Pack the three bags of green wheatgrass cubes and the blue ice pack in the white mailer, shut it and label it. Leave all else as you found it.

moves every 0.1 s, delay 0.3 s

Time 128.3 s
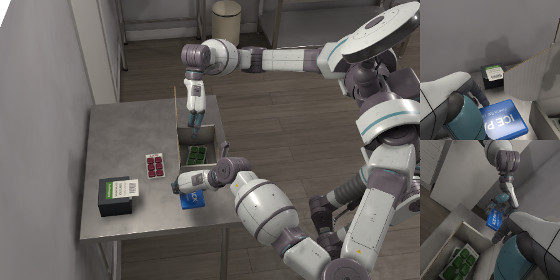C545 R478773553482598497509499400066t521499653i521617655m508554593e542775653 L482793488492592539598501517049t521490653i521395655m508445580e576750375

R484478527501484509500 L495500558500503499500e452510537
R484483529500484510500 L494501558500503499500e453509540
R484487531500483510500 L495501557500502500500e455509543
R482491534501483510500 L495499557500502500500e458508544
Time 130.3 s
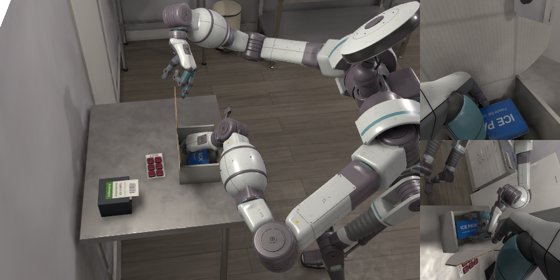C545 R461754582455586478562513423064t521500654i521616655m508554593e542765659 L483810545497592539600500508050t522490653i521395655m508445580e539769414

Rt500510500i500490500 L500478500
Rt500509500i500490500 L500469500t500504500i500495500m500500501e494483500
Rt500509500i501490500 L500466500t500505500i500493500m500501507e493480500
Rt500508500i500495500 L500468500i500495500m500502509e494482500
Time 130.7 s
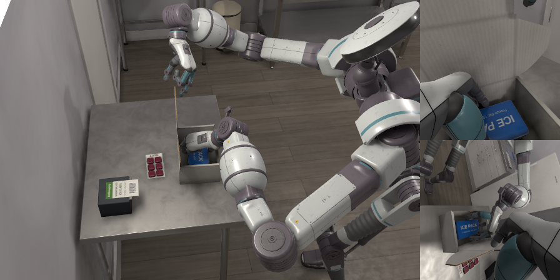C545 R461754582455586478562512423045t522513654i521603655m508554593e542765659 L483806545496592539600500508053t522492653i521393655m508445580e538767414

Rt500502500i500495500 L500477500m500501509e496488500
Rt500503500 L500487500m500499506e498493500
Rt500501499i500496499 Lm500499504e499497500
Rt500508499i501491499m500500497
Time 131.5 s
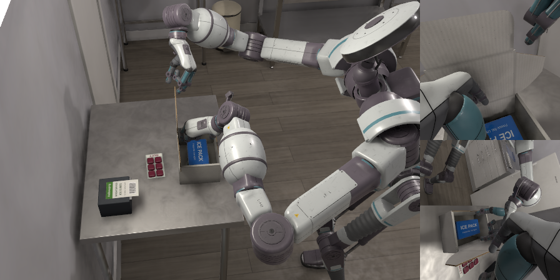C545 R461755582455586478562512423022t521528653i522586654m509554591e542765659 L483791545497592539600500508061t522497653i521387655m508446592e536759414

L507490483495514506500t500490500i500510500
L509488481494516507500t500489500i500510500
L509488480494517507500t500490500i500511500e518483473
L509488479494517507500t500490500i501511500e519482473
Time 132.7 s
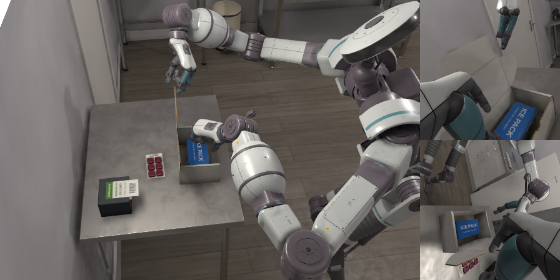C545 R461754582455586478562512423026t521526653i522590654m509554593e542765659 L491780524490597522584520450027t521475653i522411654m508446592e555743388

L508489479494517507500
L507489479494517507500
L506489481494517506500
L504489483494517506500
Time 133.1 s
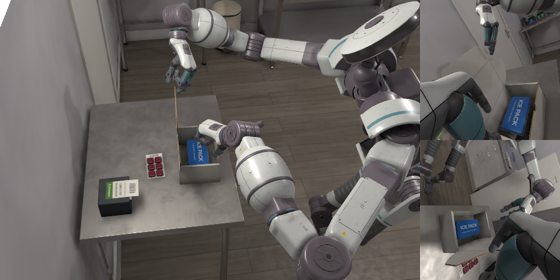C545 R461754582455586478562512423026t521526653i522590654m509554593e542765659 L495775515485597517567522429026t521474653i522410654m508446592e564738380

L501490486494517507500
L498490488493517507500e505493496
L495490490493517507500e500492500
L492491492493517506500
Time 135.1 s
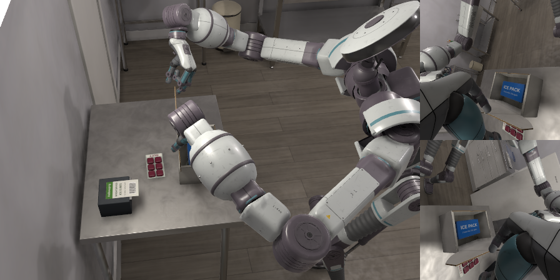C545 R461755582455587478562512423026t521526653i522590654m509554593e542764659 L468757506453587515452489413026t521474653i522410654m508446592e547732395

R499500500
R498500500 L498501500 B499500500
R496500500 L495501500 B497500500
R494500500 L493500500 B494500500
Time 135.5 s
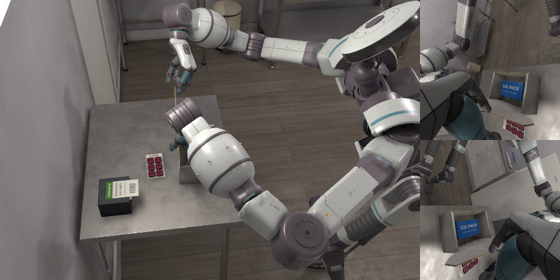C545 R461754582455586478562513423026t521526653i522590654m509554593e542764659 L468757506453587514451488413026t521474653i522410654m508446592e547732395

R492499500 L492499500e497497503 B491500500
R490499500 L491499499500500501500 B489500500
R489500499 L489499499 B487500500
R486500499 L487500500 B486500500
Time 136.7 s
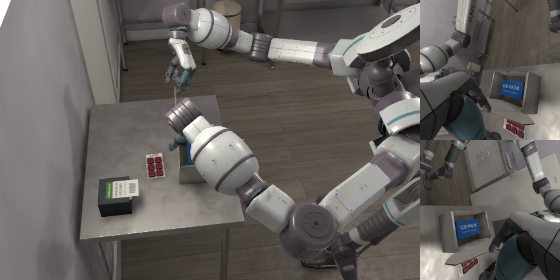C545 R461754582455587477562512423026t521526653i522590654m509554593e549761650 L468757506453587514451488414026t521474653i522410654m508446592e555732403

R492500500 L491501500 B492500500
R494499500 L494501500 B494500500
L497500500
hold
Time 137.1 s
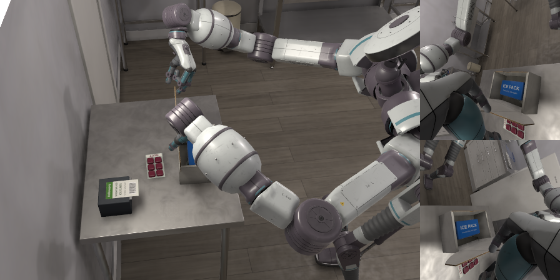C545 R461755582455586477562512423026t521526653i522590654m509554593e551759648 L468757506453587514451488414026t521474653i522410654m508446592e557731405

R499501499
hold
hold
hold
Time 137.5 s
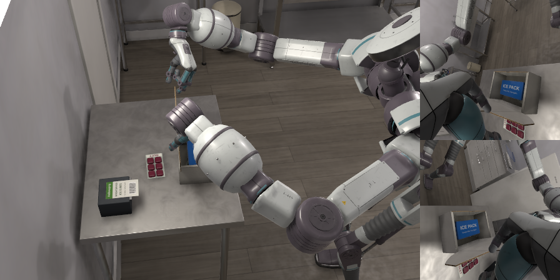C545 R461754582455586477562512423026t521526653i522590654m509554593e551759647 L468757506453587514451488413026t521474653i522410654m508446592e558731406

R501510500t500502500 L501510499t500498500
R501522501t500505500i500496500 L500521498t500495500i500504500
R500531501t500505500 L500530498t500495500
R499530502t500505500i500496500 L499529498t500495500
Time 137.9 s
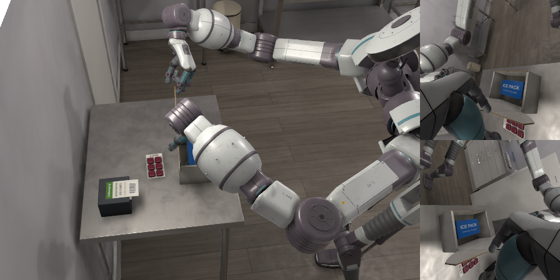C545 R461754582455586477562512423026t521526653i522590654m509554593e552760648 L468757506452587514451488413026t521474653i522410654m508446592e558732406

R500528501t500504500i500496500 L500528498t500496500i500504500e504510496
R502524501500501499500t500504500 L501522498501499500500t500496500
R504514500497506498500t500504500i501496500 L504512499504493499500t500496500i501504500
R506506500494512496500t500504500i501496500 L506505501507487498500t500496500i501504500
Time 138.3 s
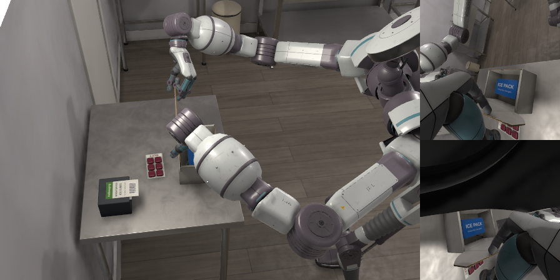C545 R461767583455586478562512423018t522532653i522586654m509554593e555766649 L468769505453587514451488413019t522468653i522413654m508446592e559738404

R509500499492516496500t500504500 L508499503508484498500t500496500
R512499497491516496500t500499500i500496500 L510499505509484498500t500496500i500503500
R512499496492516497500t500499500 L511500507509484498500t500498499i499501500e514502485
R511499496492516497500t501506498i500497499m500500499e519512516 L510500507509484498500t501492498i500506499m500500498e514499486
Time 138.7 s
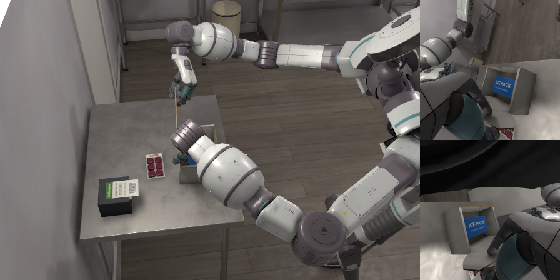C545 R463772582456587478553506415011t521536653i524581655m509554593e559772652 L469774505453587514463494407012t522464653i523418655m508446592e563740400

R511500494492516496500t502512497i501494498m500499496 L510499507508485498500t501488496i501511497m500501496
R511500495492516496500 L510499507508485498500t501493498i501505498
R511500494492516497500t501506499i500497499m500500496 L509499508508484498500t502495499i501505499m500500496
R511499493492516497500t501505499i500497499m500500496 L508499508509484498500t502495499i500504499m500500496
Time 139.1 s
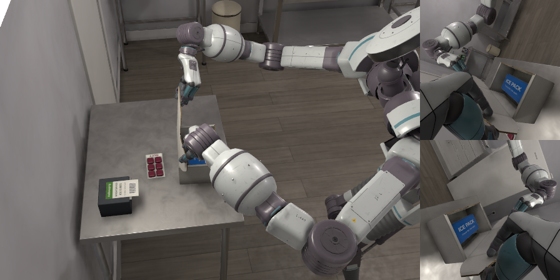C545 R467771581455587479532494405009t521536653i524577654m509554592e567777658 L474774508452587513485507401007t521461653i523421654m509446591e569741394

R510499492491515497500t501505499i500497499m500500496 L508499510509484498500t502496499i500502499m500500496
R509500491491515497500t501507498i500497499m500500496 L507500510508484498500t502497499i499498500m500500496
R507500491492516497500t502509498i501497499m500500496 L506499511508484498500t502498500m500500496
R506499491492516497500t502510497i500496499m500500496 L505499511508484498500t502497499i500499500m500500496e502502498
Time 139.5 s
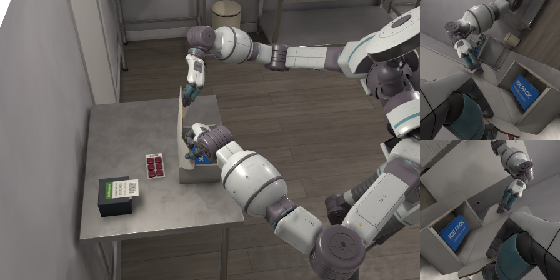C545 R472771578456587480508482402002t521541652i524573653m509554587e574782662 L477774511453587512508518402002t521458652i524426653m509446586e572741390

R505499491492516497500m500500496 L504500510508484498500t501495499i500503500m500499497e500506500
R505499491492516497500t502509498i501495499m500501497e511506506 L503500510508484498500t501493498i500504499m500499498e499511502
R504499491492517497500 L502501510509483498500t502492498i501505499m500498498e497516505
R503499491492517497500t502508498i501495499m500501499 L501500510509483499500t502492497i501505498
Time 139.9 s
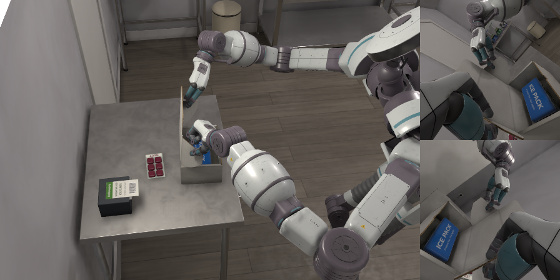C545 R474771575455587481485471405000t521545651i525570652m509554582e579786665 L480773515453588511531528409002t521458652i524425653m509446581e573742390

R502500491492517497500t502509498m500501499 L500501509508483499500t502494498
R501499490492516497500i500494499 L499499509508483499500t501492498i500505499
R501499490492516497500 L499500509508483498500
R501499491492517497500t502509498i501492498 L498501509508483498500i501505499
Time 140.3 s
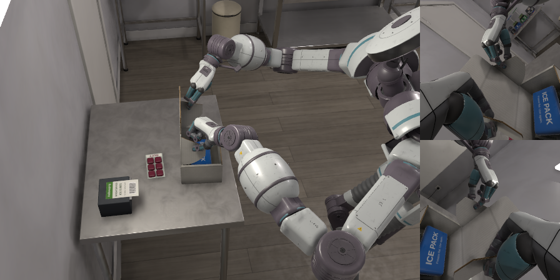C545 R476771571455588482461463416000t521547651i525569652m509555579e583789666 L480774519453588511552537423000t521454651i525430652m509444578e572749392

R500499491492517498500t502510497 L497500508508482499500t502492498i501506498
R499499492493516498500i501492497 L498500507507483499500i501507498e489516517
R499499494496511499500t503511497i501491497 L498500505504489499500
Lt502492498
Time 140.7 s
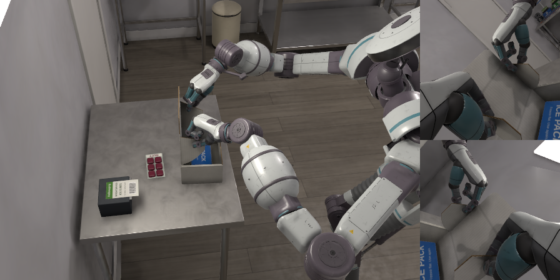C545 R476771568455588482441456432000t521548652i525568653m509556579e583795662 L480773523453588510570544443000t521452651i525430652m509444578e568758398

R500500499500501500500 Lt502494499i500505499
Lt502495499i500504499
R501500500500499500500t504511496i502490496 L501501499500501501500t503493498i501506498
R501500500504495502500 L501501496497507501500t503494498i501505498
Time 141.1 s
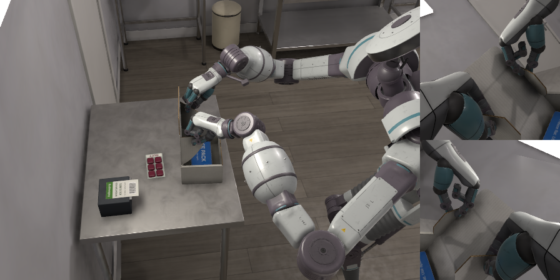C545 R475771566455588483432454443000t520549652i525569653m509556579e583798659 L479773524453588509577545455000t521452651i525430653m509444578e566760401

R501500499507491503500 L503501493493514502500t502496499i500503499
R504501499509488505500 L505502494491517504500t502495499i501505499
R508503500509486507500 L509504497491517505500t502493498i501506498
R513505501508486509500 L513506500490516507500t502492497i501508497
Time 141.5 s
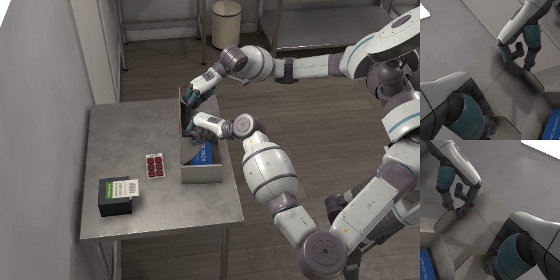C545 R476771566454587485437456436000t521549652i525568653m509556579e582796660 L480773523452587509571544445000t521452651i525430653m509444578e568757398

R516508502508487509500 L515509502490515509500
R518510501508487510500 L516511502490513509500t502491497i501508497e509494490
R518511500508488510500t501506498i500496499 L517512501490512509500e509494490
R517513501508489510500t501503499i499500500 L517513501490511509500t501496499i500503499e508496492
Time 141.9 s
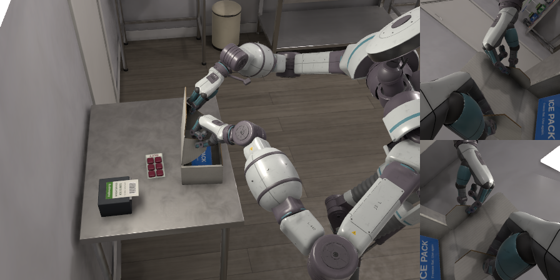C545 R480773566446583486456459420000t522549652i525568653m509556579e587792667 L484776523445583509551541425000t521451651i525431653m509444578e572754393

R517515501509489510500t501503500i500499500 L516515501490511509500t501500501i500500501
R515516502510490511500t501504499i500497499 L515516500490510509500i500501500
R514516502510490511500t502506499i501495499 L513517500489509509500t501498500
R512517502510491510500t502507498i501493498 L511518499489509509500t501498500i500501500
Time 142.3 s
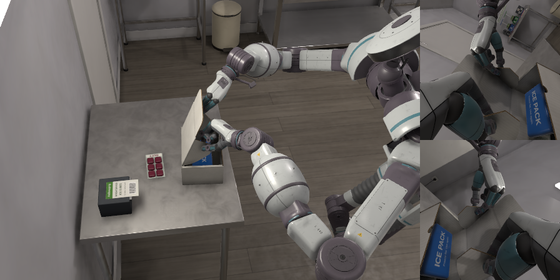C545 R487778566436576487476464410000t522548652i525569653m509556579e595790674 L491780523436576507532535412000t521451651i525431653m509444578e576752389

R510517501510492509500t502509497i501492497 L509517500489508508500t501496499i500502500
R509516501509493508500t501507498i501494498 L508516499489507507500t501497499i500502500
R507515501509494507500t501509497i501493498 L506515499490506506500t501497499
R505512501507495506500t501510496i501492497 L504512499492505505500t501496499i500503499
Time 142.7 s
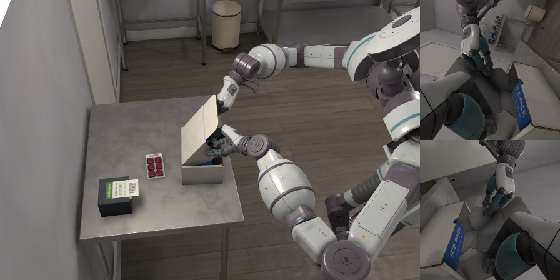C545 R492784567427567489493476403000t522549652i525568653m509556579e601788679 L496787522426568505516524404000t521451652i525431653m509444578e578753387

R503510500506496504500t502511496i502491496 L503510500494504503500t502495498i501505498
R501505500t502512496i502490496 L501505500496502502500t501494498
R500502499501499500500 Lt501493498i501506498
Lt501492498i501506498
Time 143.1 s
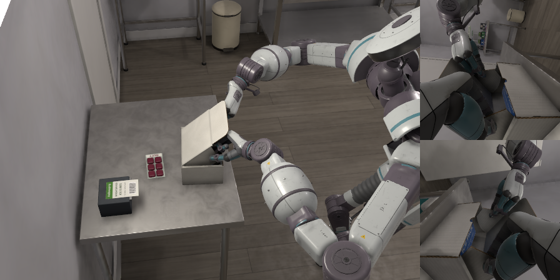C545 R494788568422561490502487401000t522549652i525567653m509556579e604786681 L498792522421562502508513401000t522451652i525432653m509444578e579752387

Lt501490497i501508497
Rt501509497i501493497 Lt501492498i501506498
R499499499t500503499i500497499 L499499500t500498499i500502499
Rt500499500i500501500 L499498500t500501500i500499500
R499498499 L499498500t500501500
R501497500i500501500 L502497500t500501500i500499500
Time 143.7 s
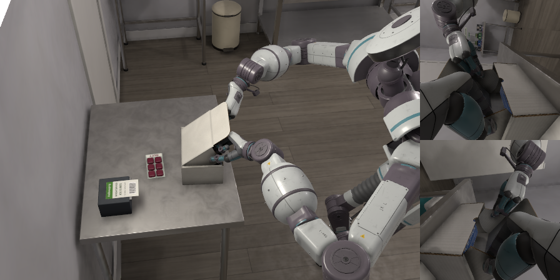C545 R494789568422561490503488401000t523549652i525568653m509556579e604785681 L498792522421561502507512401000t522451652i525432653m509444578e578752387

R512493503t501500500i500501500 L512493499t500501500i500499500
R523489508t501498500i500503500 L523489496t501503500i500497500e510492490
R526487522t500491500i499508501m500499503 L528487482t501509500i499492501m500502503
R520486535500501499500t499484500i498513501m500500505 L524488468501499500500t500515500i498487501m500500505
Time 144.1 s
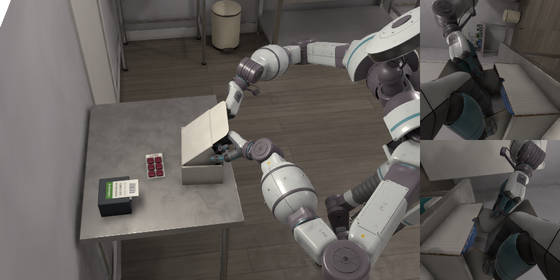C545 R495788568422561490503487401000t522547652i525569653m509556579e605784682 L499791522421561502507512401000t521454652i525431653m509444578e579751387

R505483536499505494500t499484500i498515501m500499510 L509494460506496498500t500515500i498485501m500501510
R489480527498510489500t499487501i498514501 L492499460511494495500t499510501
R477481515498512485500t500489500i498513500m500501505 L478503466514492494500m500499505
R473481507498513484500t500490500i499512500m500500503 L471504475515491494500m500500503
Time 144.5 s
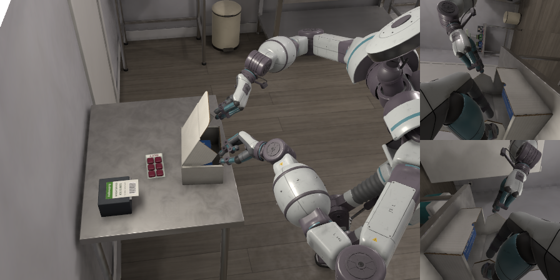C545 R504782578422562491502487401012t522535653i524580654m509555583e615771692 L508786513421561502508513401012t522465653i523420654m509445582e592748377

R473481503498513485500t500489500i499512500m500500504 L474502483515490494500m500500503
R475480503498513486500i500507500 L479497488515490495500e505510499
R476479503498513486500 L485492494515490495500m500500502
R476479502498513486500 L489488499515491495500
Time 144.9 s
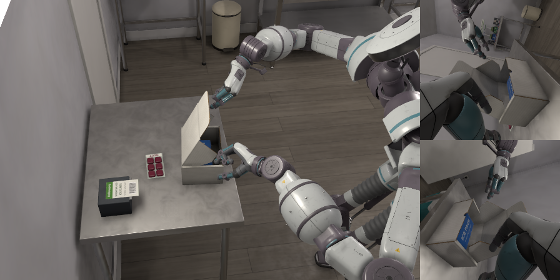C545 R497774584436577500482485403034t521521653i522597655m509555590e603773687 L500787501426568506521531408023t521472653i523412654m509445590e600750373

R475480502498513486500 L494483505515491495500
R474481503499513485500 L498480510515490495500
R475481503499512485500 L502476516515490495500
R475481503498512486500 L505474519515491495500
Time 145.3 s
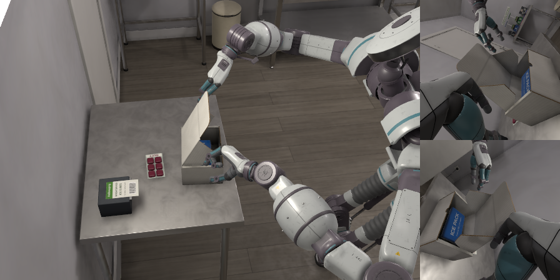C545 R487767586454588507462488408043t521515653i522602655m509555593e586772678 L494783499431572511537548420023t521472653i523412654m509446592e600755374

R476483502498513486500 L506473519515491495500
R478485500498513486500 L507473519515490495500
R479488497498513487500 L506473519515490495500e482513515
R480491495499513487500 L506474520515491495500e480512516
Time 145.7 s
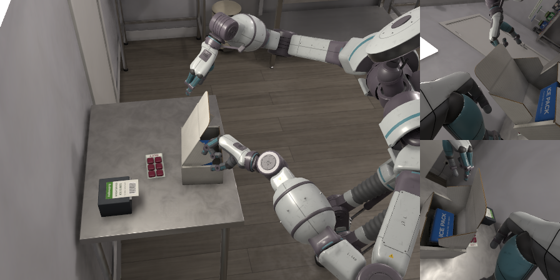C545 R478759588476596511445495417043t521515653i522602655m509555593e571766668 L496773506436574518551559438023t521472653i523412654m509445592e595761378

R482493493499512486500 L506473520515491495500e478512519
R484497491498512486500 L507474519515490494500e476513521
R486499489498513487500 L506474519515490494500e474511524
R488503487499513486500 L506474520515491495500
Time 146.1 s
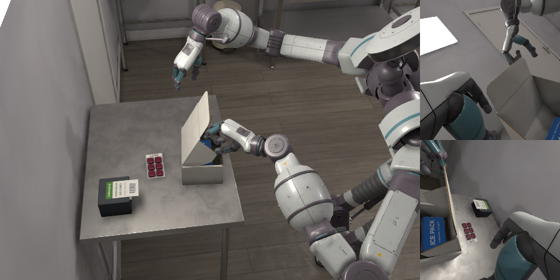C545 R470755587498599510430506429043t521515653i522602655m509555593e559760658 L498762514439575526564566460023t521472653i523412654m509445592e587767385

R489505484498512486500 L506473520515491495500i499499501
R490508482498512487500 L506475519514491495500
R492512480498513487500 L506478517513492495500
R494513478498513486500 L505483514510493496500
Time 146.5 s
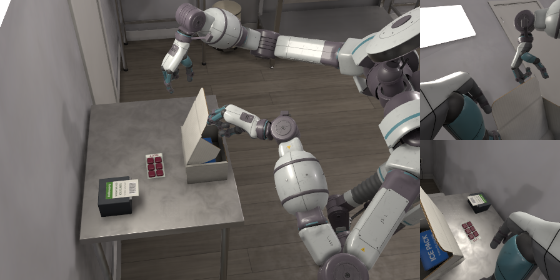C545 R466755582521598505421520442043t521515653i522602655m509555593e550756647 L501751522441574534574566484023t521472653i523412654m509445592e577771395

R495514476498512486500e488498478 L502490508505496498500
R495514476498512487500e490494482 Li500500499
R496515477498513487500e491492485 L500499499
R496515476498513486500e491495482
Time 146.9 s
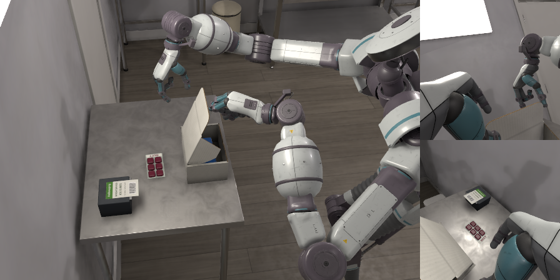C545 R463759573541591496418535455043t521515653i522602655m509555593e545755637 L503742529442571540579562504024t521472653i522411655m509445592e568774406

R496516477498512486500e491500479 L501500500500500500500
R495517477498512486500e492499481
R495516477498513487500e493496484
R496516478498513487500e494499484
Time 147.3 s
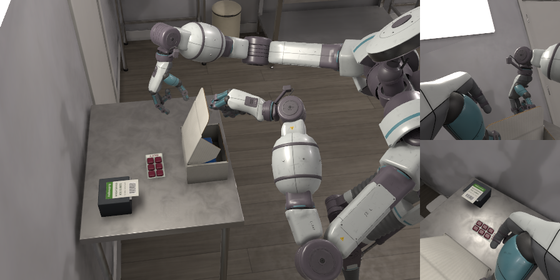C545 R462765562557580485420551469043t521515653i522602655m509555593e541753629 L504742529442571540579562504024t521472653i522411654m509445593e568774406

R497515477498513487500e494503480 L500500500
R497517478498513486500e495507479
R497518479497512486500
R497520482497512486500
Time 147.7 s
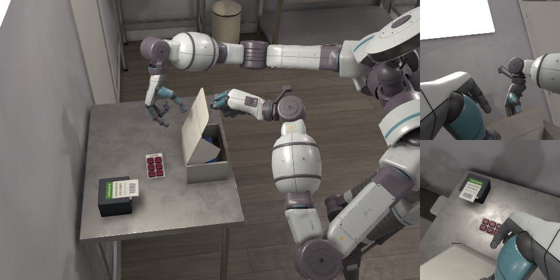C545 R460771552568567471427566481043t521515653i522602655m509555593e538753622 L503742529442571540579562504024t521472653i522411654m509445593e568774406

R498521485498513486500
R499522488498513486500
R500525492498513486500
R500527495498512486500
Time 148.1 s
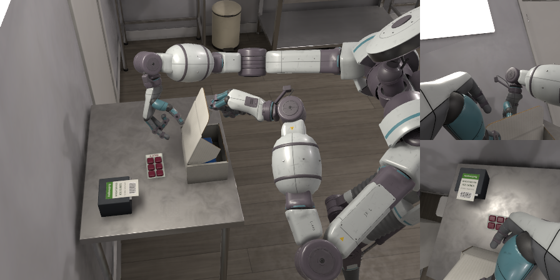C545 R459778543574550456440579490043t521515653i522602655m509555593e536757614 L503742529442571540579562504024t521472653i522411654m509445593e568774406

R500524498498511488500
R500520499498509491500
R500511501499505495500
hold
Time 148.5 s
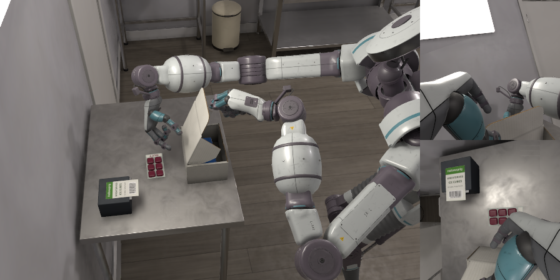C545 R459787539574533441457590497043t521515653i522602655m509555593e537764610 L503742529442571540579562504024t521472653i522411654m509445593e568774406

R500500500
hold
hold
hold
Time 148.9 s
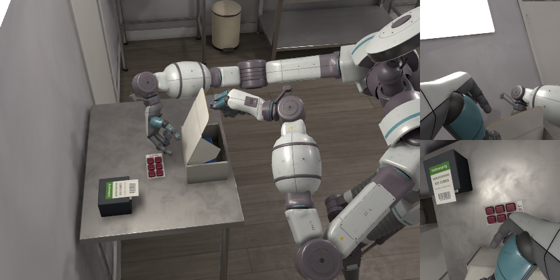C545 R459791539572527436463593498043t521515653i522602655m509555593e538766610 L503742529442571540579562504024t521472653i522411654m509445593e568774406

R504500501500499499500 L497501504500498498500t500496500i500502500
R508500501501498498500 L494502508501497497500t500494500i500504501e488498514
R509501502501498497500 L490504512501496495500e484498518
R509501502500498496500 L488507514500495495500t500495500i500505500
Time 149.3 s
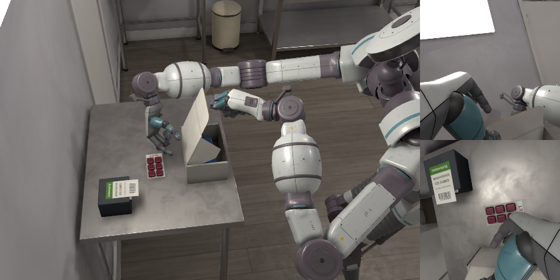C545 R459791539572527437463593498043t521515653i522602655m509555593e538766610 L503742529442572539579561505023t521471653i522412654m509445593e567774407

R509501501500498496500e500498503 L488509512500496496500t500495500i501507500
R509502501501497497500e500496505 L489510510500497497500i501508500
R509501502501497497500e500495505 L491510507t500495500i501507500
R510501501500497497500e500498504 L492511506t500495500i501507500
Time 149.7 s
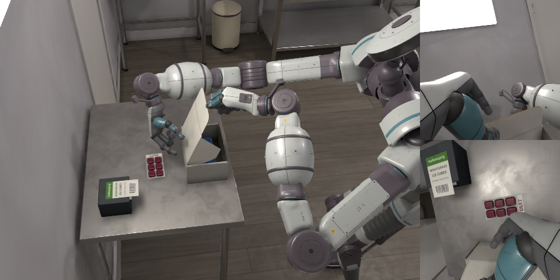C545 R463792540575524439468595497043t521515653i522602655m509555593e538767611 L499745534445575537583556510013t521464654i523418655m509445593e561774415

R509500502500498497500e500497506 L492510505t500495500i500502500
R508502502501498497500e500497505 L492512505t500495500
Re500496504 L493511505t500495500
R502500500500499501500 L494510504500500501500t500495500
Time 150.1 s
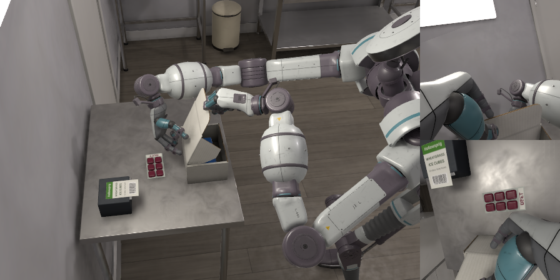C545 R468792541579521442472596497043t521515653i522602655m509555593e538765614 L495749537446576536583554511003t521458654i524425656m509445593e560776418

R502500500499500502500i499499500 L502509503499500505500t500495500
R502500500499500502500 L511509503498500510500t500495500
R501500500500500502500 L515513503498500513500t500498499i501505499
R501500500500500502500 L516514503499500514500t500495498i501509498m500500499e515518493
